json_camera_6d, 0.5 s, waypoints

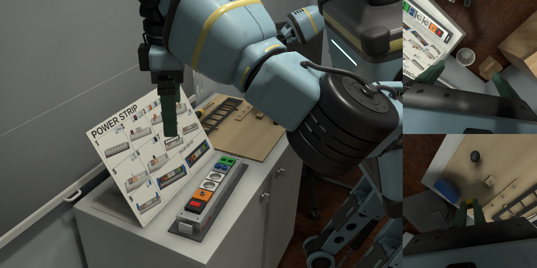R 284 -173 1548, 3 86 52, -90 24 -36, 16. L -48 -39 644, 2 86 51, 1 51 -86, 110. Base. Camera 753, -2 -86 -51
{"right": {"position": [0.284, -0.173, 1.548], "rotation": [0.430, 0.456, -0.779, -0.902, 0.244, -0.355], "gripper": 0.016}, "left": {"position": [-0.048, -0.039, 0.644], "rotation": [1.000, -0.022, -0.004, 0.008, 0.513, -0.859], "gripper": 0.110}, "base": [0.000, 0.000, 0.000]}

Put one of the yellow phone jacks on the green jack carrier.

{"right": {"position": [0.201, -0.083, 1.398], "rotation": [0.070, 0.508, -0.858, -0.997, 0.056, -0.049], "gripper": 0.000}, "left": {"position": [-0.049, -0.038, 0.644], "rotation": [1.000, -0.023, -0.005, 0.007, 0.512, -0.859], "gripper": 0.110}, "base": [0.000, 0.000, 0.000]}
